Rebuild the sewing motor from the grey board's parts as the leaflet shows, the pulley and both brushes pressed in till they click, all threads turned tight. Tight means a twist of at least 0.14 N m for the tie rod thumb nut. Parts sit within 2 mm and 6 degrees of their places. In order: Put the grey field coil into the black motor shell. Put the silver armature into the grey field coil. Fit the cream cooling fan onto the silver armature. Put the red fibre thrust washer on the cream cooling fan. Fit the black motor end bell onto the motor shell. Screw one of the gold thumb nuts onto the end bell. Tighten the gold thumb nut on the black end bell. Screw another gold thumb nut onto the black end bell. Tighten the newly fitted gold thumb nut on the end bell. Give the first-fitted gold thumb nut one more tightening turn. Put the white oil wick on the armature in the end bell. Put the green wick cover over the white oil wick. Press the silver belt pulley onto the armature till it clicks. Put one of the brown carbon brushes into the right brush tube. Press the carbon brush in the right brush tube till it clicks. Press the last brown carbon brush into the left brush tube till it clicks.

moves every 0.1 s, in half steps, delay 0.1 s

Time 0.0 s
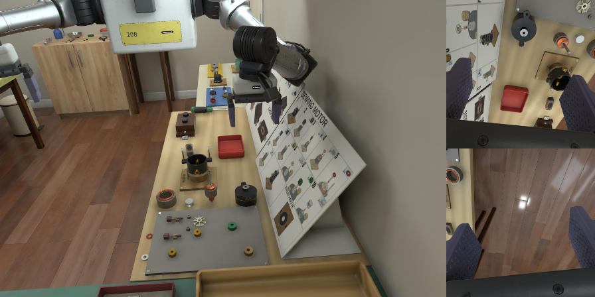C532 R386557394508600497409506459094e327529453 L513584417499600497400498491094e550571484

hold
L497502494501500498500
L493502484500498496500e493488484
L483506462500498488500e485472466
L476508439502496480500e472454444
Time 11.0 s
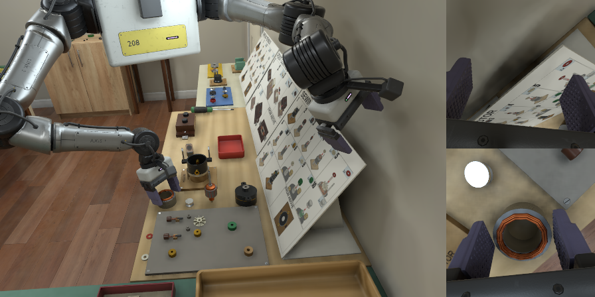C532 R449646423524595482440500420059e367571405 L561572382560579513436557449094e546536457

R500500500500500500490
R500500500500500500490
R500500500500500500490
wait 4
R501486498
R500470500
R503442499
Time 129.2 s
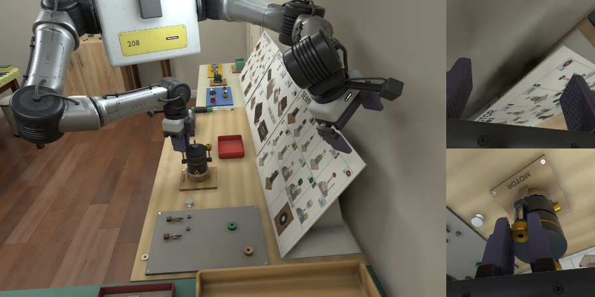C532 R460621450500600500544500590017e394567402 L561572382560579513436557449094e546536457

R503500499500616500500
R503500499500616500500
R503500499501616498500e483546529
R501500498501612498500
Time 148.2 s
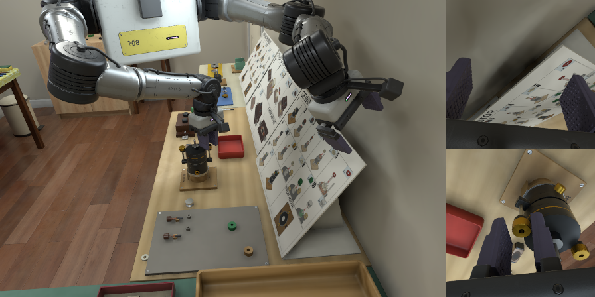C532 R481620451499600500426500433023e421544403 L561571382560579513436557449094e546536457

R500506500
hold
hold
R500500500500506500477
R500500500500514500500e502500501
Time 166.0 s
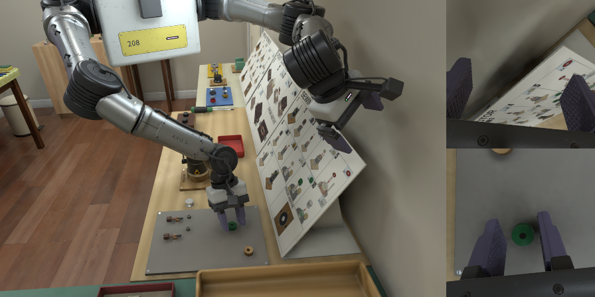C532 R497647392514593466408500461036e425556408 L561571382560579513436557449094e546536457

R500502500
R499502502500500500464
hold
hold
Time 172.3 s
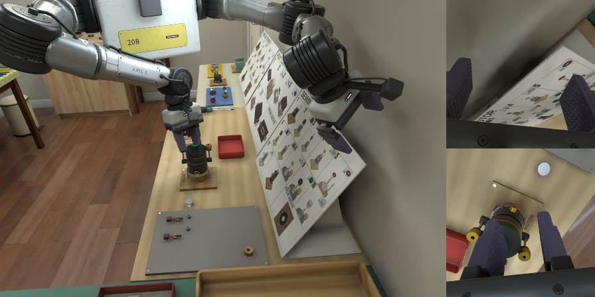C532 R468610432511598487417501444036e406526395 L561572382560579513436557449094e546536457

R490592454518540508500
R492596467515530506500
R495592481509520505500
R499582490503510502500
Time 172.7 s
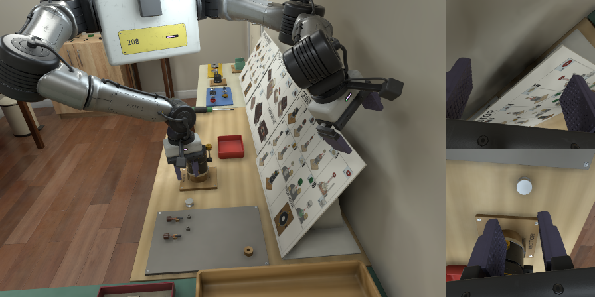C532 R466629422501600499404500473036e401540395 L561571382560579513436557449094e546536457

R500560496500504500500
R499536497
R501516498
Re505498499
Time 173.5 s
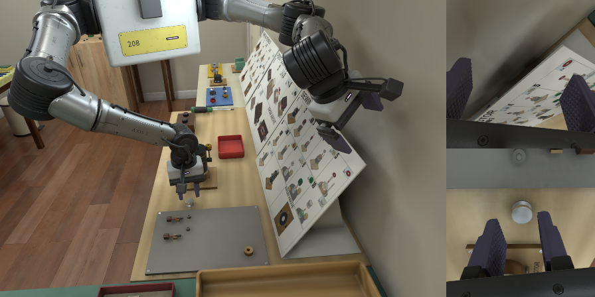C532 R466642420500600500403500478036e403549397 L561571382560579513436557450094e546536457

R500506500
R498518499
R498530499
R497540501
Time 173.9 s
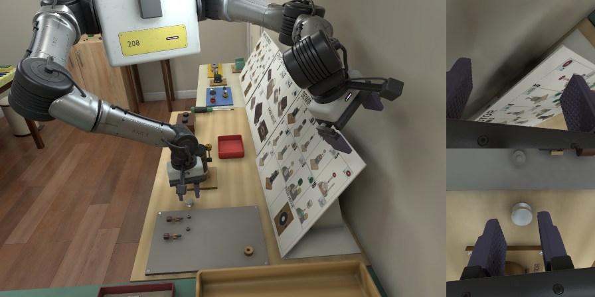C532 R466644420500600500403500478036e403550398 L561571382560579513436557449094e546536457

R499540502
R500528500
R500514500
hold
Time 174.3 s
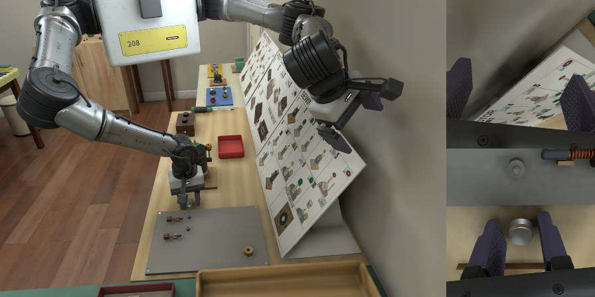C532 R465651420500600500403500478036e404556399 L561572382560579513436557450094e546536457

hold
R500500500501500498464
hold
hold
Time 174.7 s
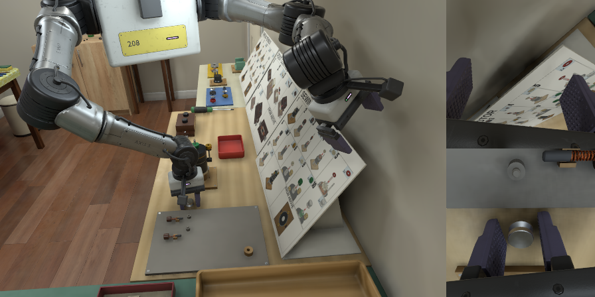C532 R465652420500600500403500478035e404556399 L561572382560579513436557449094e546536457

hold
hold
hold
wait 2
R500488500
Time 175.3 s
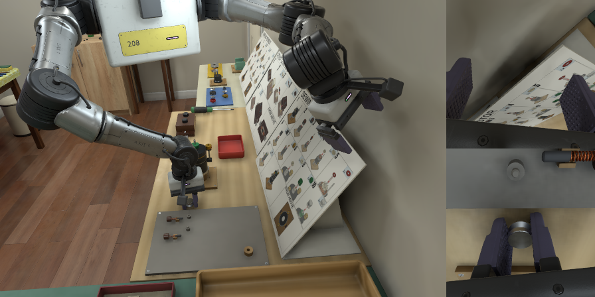C532 R465652420500600500403501478023e404556399 L561572382560579513436557449094e546536457

R500472500
R501446498
R501426503e493448484
R504408516498498499500e497436485
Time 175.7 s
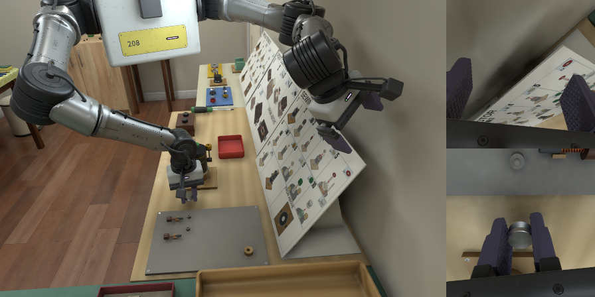C532 R465644420501600500403501478023e403552398 L561572382560579513436557449094e546536457

R507402532498498496500e496436486
R509404545493496491500e499442490
R511408553490496485500e500450493
R514418566492494486500e513460498
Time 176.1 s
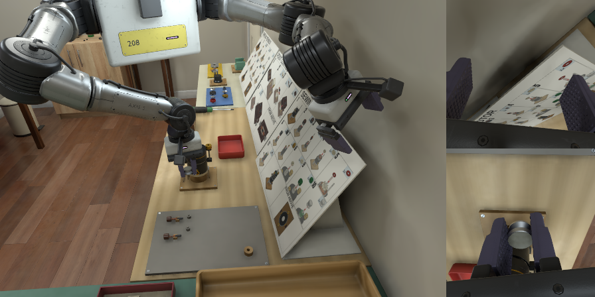C532 R467624427505600496403504476023e402540395 L561572382560579513436557449094e546536457

R514428575499494495500e532466505
R511446583507494509500e553474513
R509464580511494520500
R506480561510494518500
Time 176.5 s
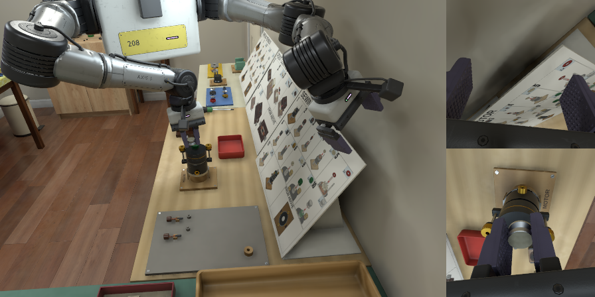C532 R469610443506600497404505472023e408532396 L561572382560579513436557450094e546536457

R505490538
R502496517
hold
hold
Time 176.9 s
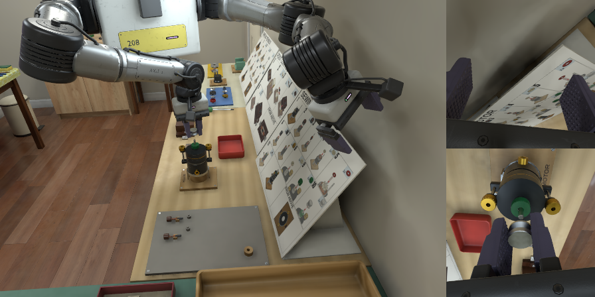C532 R470608450500600500405500470023e415531398 L561572382560579513436557449094e546536457

hold
R500508500
R500518500
R500524500
R499524502
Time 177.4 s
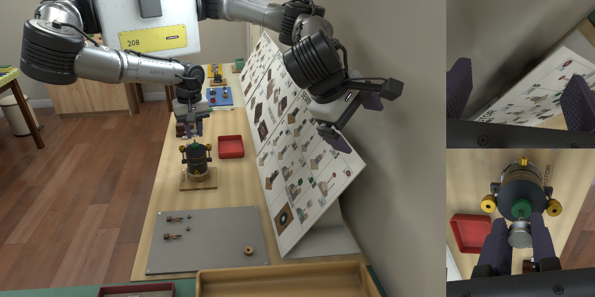C532 R470610450500600500405500470023e415532398 L561572382560579513436557449094e546536457

R500520500
R500516500
hold
hold
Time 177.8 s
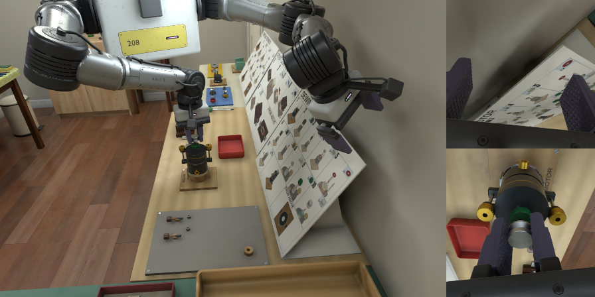C532 R470614450500600501405500470023e415535399 L561571382560579513436557449094e546536457

hold
R500504500
R500510500
R500514500
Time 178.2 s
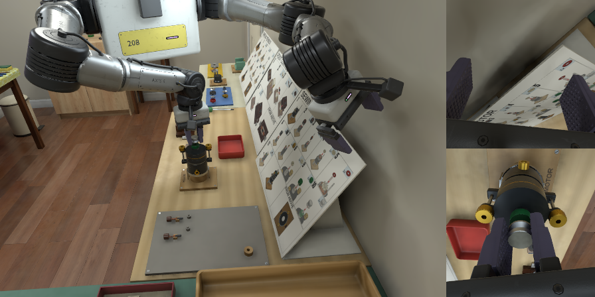C532 R470615450500600501405500470023e416536399 L561571382560579513436557449094e546536457

R500512500
R500514500
R500516500
R499516502
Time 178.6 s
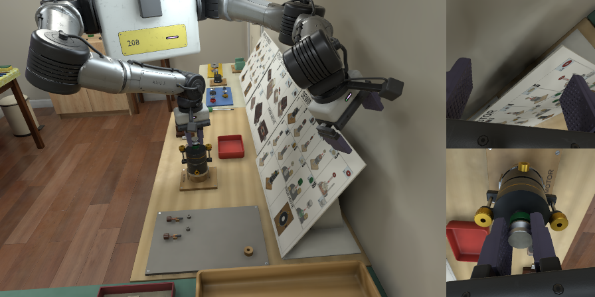C532 R470616450500600500405500470023e416537399 L561571382560579513436557449094e546536457

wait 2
R499510502
R499504502
R499496502
R500492500
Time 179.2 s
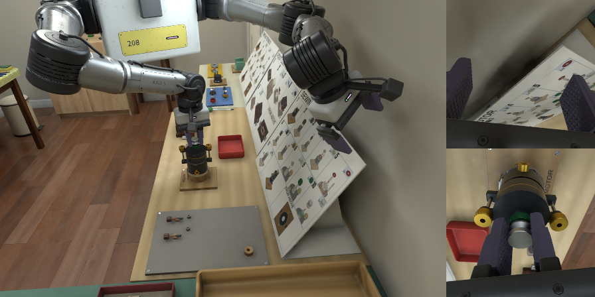C532 R470616450500600500405500470023e416537399 L561572382560579513436557449094e546536457

R500490500
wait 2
R500498500
R500502500500500500510
R500502500500500500508
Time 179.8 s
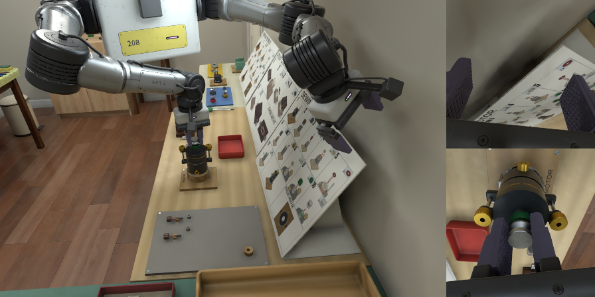C532 R470616450500600500405500470023e415537399 L561571382560579513436557449094e546536457

hold
hold
hold
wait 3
R500488500
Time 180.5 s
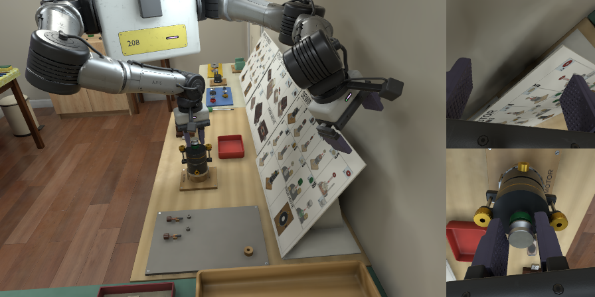C532 R470616450500600500405500470031e415537399 L561572382560579513436557449094e546536457

R499472497500498500500
R498454487494492499500
R494446471489484496497
R486464436475466488500
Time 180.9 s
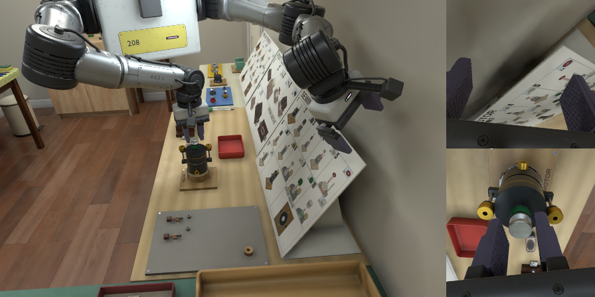C532 R470611449501600499405500468031e415533398 L561572382560579513436557449094e546536457

R478494403461448479500e449452484
R475514388456440472500
R477522389459438467500
R479534395464440463500
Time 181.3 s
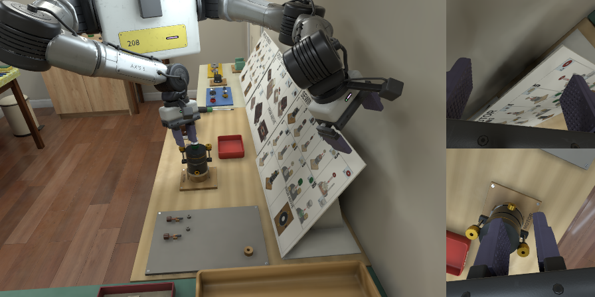C532 R466608432518596478421501439028e404523395 L561572382560579513436557449094e546536457

R479544397470440461500e359558487 Le500498500
R481552403475444460500e349582499
R479558409479446457500e360582513
R483566415484448456500
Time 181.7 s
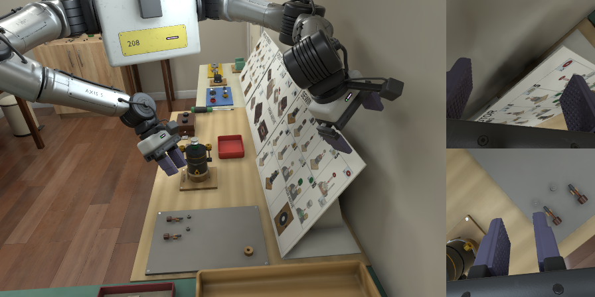C532 R462616410553581473454501411028e378533393 L561572382560579513436557449094e546536457

R481568422488450458500
R481566431492454463500
R477562437496458467500
R480548451499470474500
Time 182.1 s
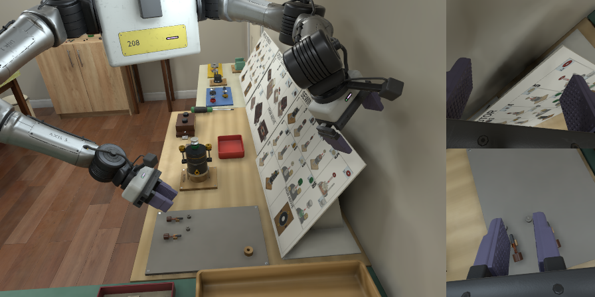C532 R459629394580559491489500401028e356553400 L561572382560579513436557449094e546536457

R485532466501482482500e484570539
R494514483502492489500
hold
R500502500
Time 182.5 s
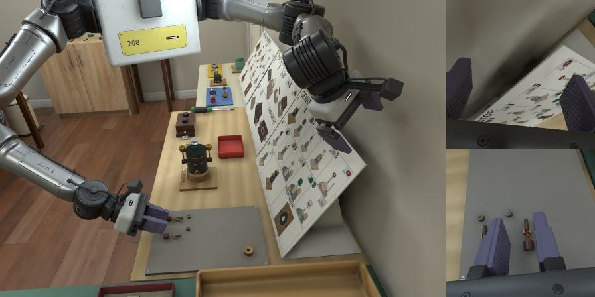C532 R456636387588547505505500400028e351569408 L561571382560579513436557449094e546536457

R500502500500500500500
hold
hold
R500508500
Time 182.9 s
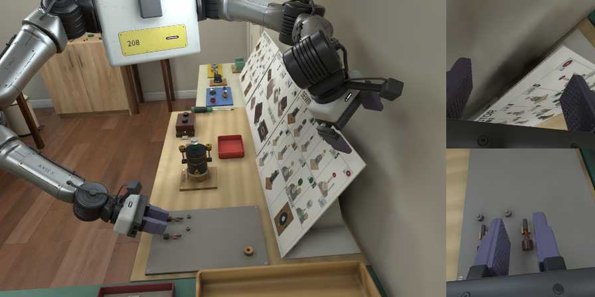C532 R456636387588547505505500400028e351569408 L561572382560579513436557449094e546536457

R500522500
R500536500
R500542500
R500534500
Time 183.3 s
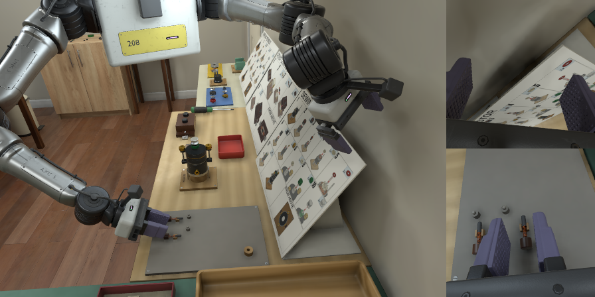C532 R456640387588547505505500400028e353573410 L561572382560579513436557449094e546536457

R500522500
hold
hold
hold
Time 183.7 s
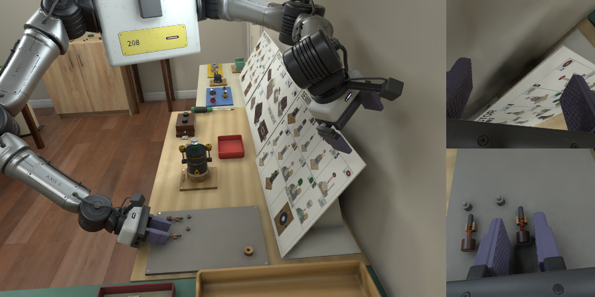C532 R456646387588547505505500400028e354577412 L561571382560579513436557449094e546536457

R501500498500502500472
hold
R500500500
hold
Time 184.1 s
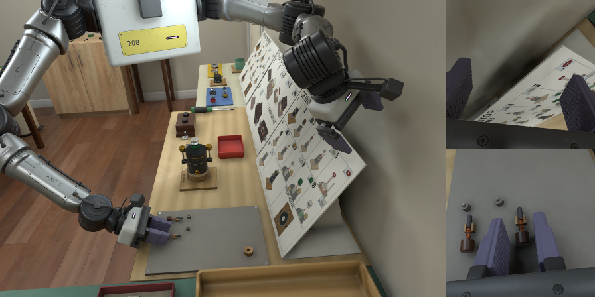C532 R456646387588547504504500400028e354577412 L561572382560579513436557449094e546536457

hold
hold
hold
hold
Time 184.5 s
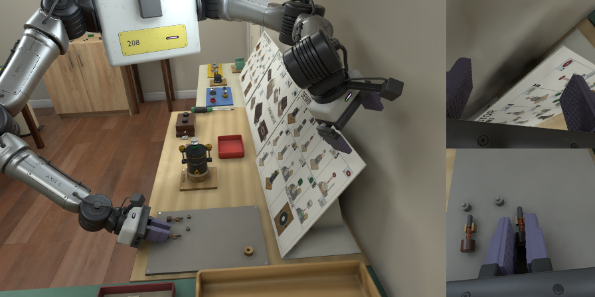C532 R456646387588547504504500400013e354577412 L561572382560579513436557449094e546536457

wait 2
R500490500
R502478504500496500500
R509468519503480502500
R520464542507460504500
R530472567510434506500
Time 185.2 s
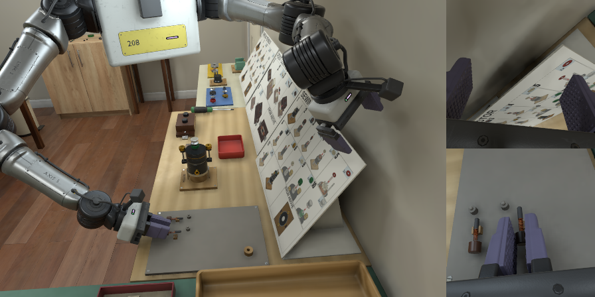C532 R456642388588547509510501400013e354573410 L561572382560579513436557450094e546536457

R535484586514414508500e596466459
R536490596514406511500e623476465
R535492595513404513500e639484477
R531492593511404516500
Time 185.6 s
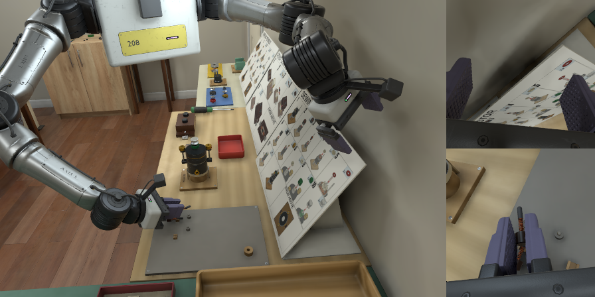C532 R463637404567548556559511420013e371566402 L561572382560579513436557449094e546536457

R532492588510404518500
R529492580509412517500
R526494571507422516500
R516496551503442511500
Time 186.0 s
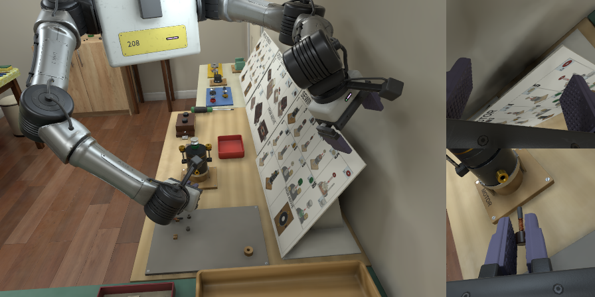C532 R469636422513547587594524474013e401565403 L561571382560579513436557450094e546536457

R510496531502462508500
R505498512501482503500
hold
hold
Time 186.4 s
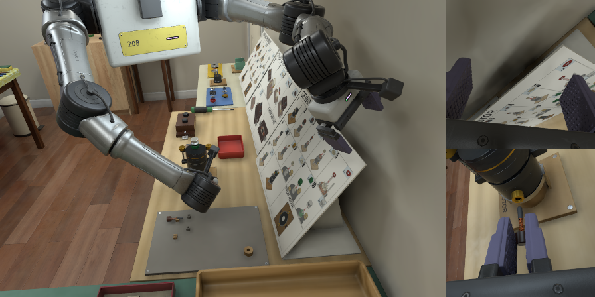C532 R472635429483546587596529503013e416566408 L561571382560579513436557450094e546536457

hold
R499500509502498501500
R498500515
R499500518e501492498
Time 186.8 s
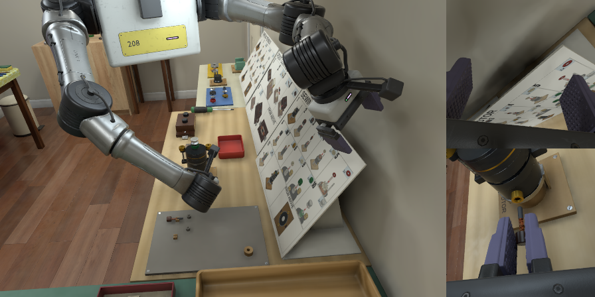C532 R472635430483545587596529504013e417566408 L561571382560579513436557449094e546536457

R498500515
R499498513
R499500513
R499500509500500500500
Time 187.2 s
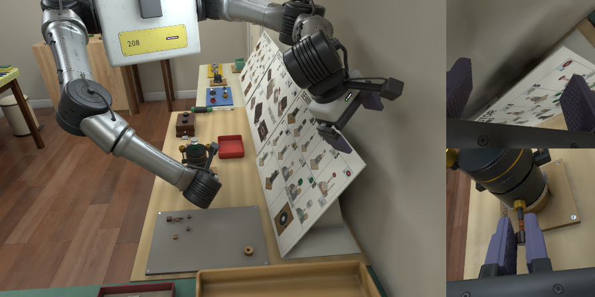C532 R472635433482545587595530504013e416565407 L561571382560579513436557449094e546536457

hold
hold
hold
R500500507
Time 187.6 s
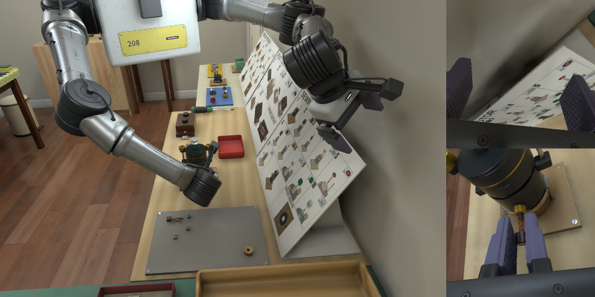C532 R472635434482545587595529504013e416565407 L561572382560579513436557449094e546536457

R500500516
R497500524
R499500525
R499500521
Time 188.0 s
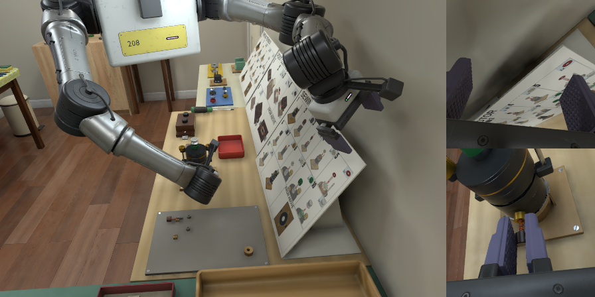C532 R472635437482545587595530505013e416565407 L561572382560579513436557449094e546536457

R500500516
R497500512
R498500515
R499502521
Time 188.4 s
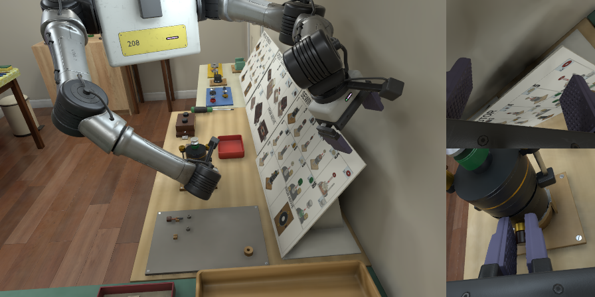C532 R471635440482546587595529504013e415565407 L561571382560579513436557449094e546536457

R499502525
R500502528
R498502531
hold
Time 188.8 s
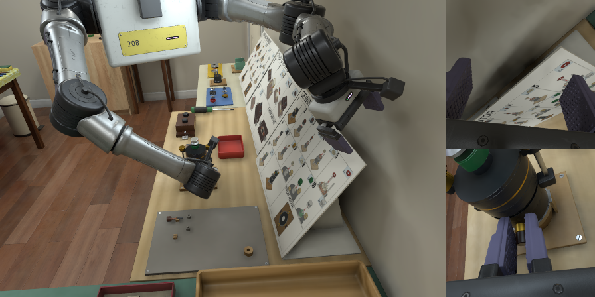C532 R471635440482547586595530503013e414565406 L561571381560579513436557449094e546536456

hold
hold
R499502525
R499502521
R499502513
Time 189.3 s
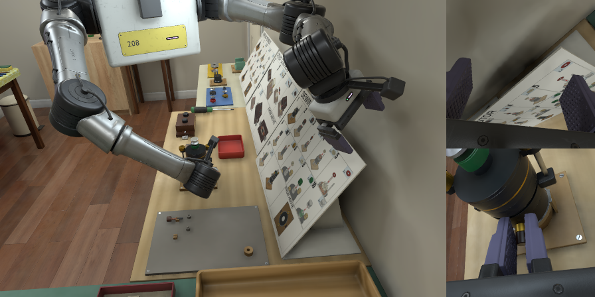C532 R471635440482547586595530503013e414565406 L561571381560579513436557449094e546536457

R501502505
R500502500
R500502496
hold
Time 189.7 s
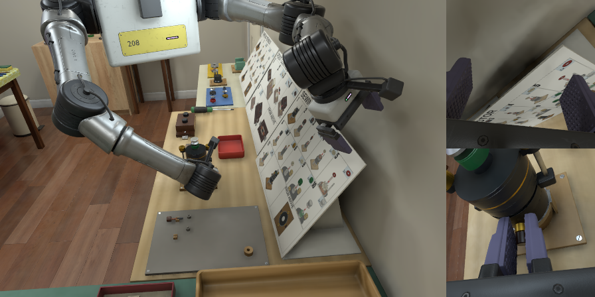C532 R471635440482545587595530504013e415565407 L561571382560579513436557449094e546536457

R500500496
hold
hold
hold
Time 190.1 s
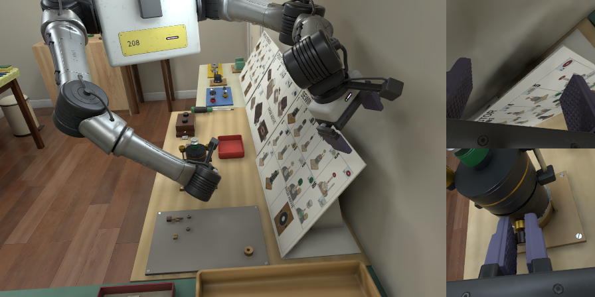C532 R471635439482545587595530505013e415565407 L561572382560579513436557449094e546536457

R501500491
R502500480
R502500469
R501500466
R502500469
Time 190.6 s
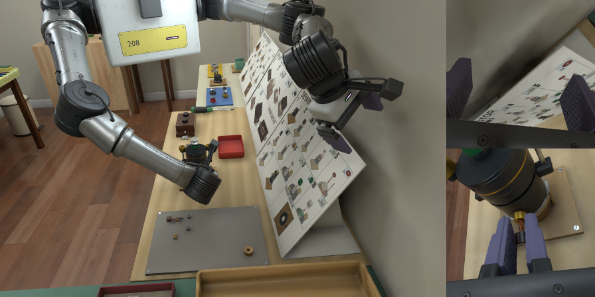C532 R472635435482545587595530504013e416566407 L561572382560579513436557449094e546536457

R503500476
R501500487
hold
hold
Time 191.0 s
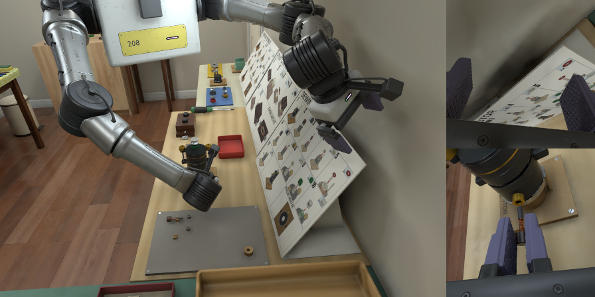C532 R472635430482545587595529504013e417566408 L561571382560579513436557449094e546536457

hold
R499500509
R500500516
R500500519
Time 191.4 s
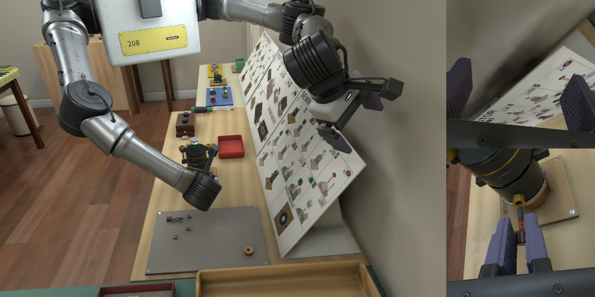C532 R472635431482545587595530505013e417566408 L561571382560579513436557449094e546536457

R500500516e500492496
R500500512e499492497
hold
hold
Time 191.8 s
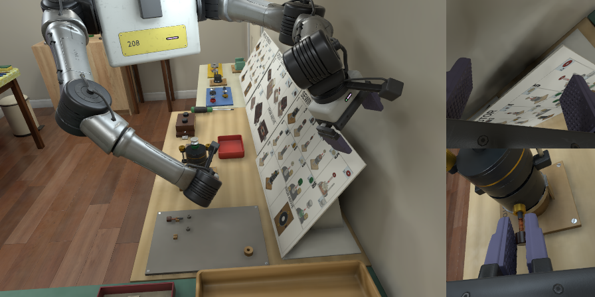C532 R472635434482545587595529505013e416565407 L561572382560579513436557449094e546536457

R500500500
hold
R500500504
R498500511
R499500513
R499500513
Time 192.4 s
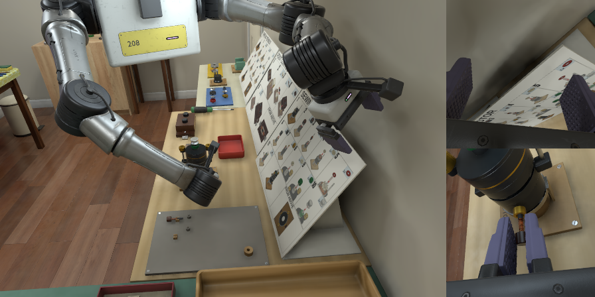C532 R472635435482545587595530504013e416565407 L561572382560579513436557449094e546536457

R499500513
R498500515
R498500515
R500500512500500500511
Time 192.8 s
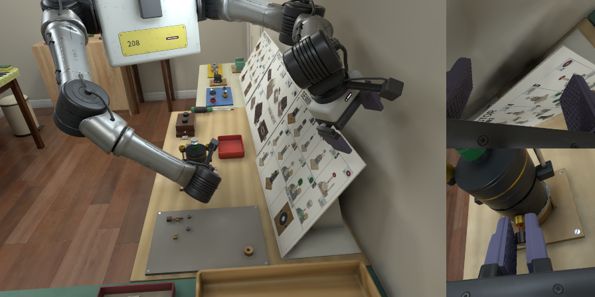C532 R471635438482545587595529504013e415565407 L561572382560579513436557449094e546536457

hold
R501500503
hold
R500500500
